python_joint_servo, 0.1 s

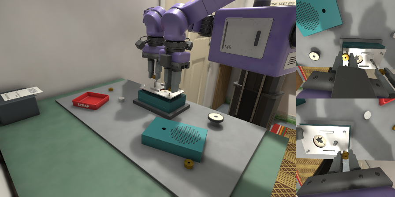R joints 100 41 82 105 -50 -106 -111, 488 -127 114, 0 0 -100, 47 -88 0, 22. L joints 131 4 44 88 -21 -70 79, 511 16 115, 0 0 -100, 12 -99 0, 22. Torso joints 723. Base. Camera 866 448 325, -47 -78 -42, -86 51 2
right.servo_j([1.751, 0.710, 1.438, 1.835, -0.868, -1.843, -1.939])
right.gripper.move(0.022)
left.servo_j([2.285, 0.062, 0.760, 1.540, -0.360, -1.227, 1.377])
left.gripper.move(0.022)
torso.move(0.723)
base.move(0.000, 0.000, 0.000)

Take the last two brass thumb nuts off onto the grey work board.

right.servo_j([1.750, 0.715, 1.421, 1.710, -0.864, -1.842, -1.957])
right.gripper.move(0.013)
left.servo_j([2.329, 0.178, 0.756, 1.671, -0.426, -1.213, 1.240])
left.gripper.move(0.013)
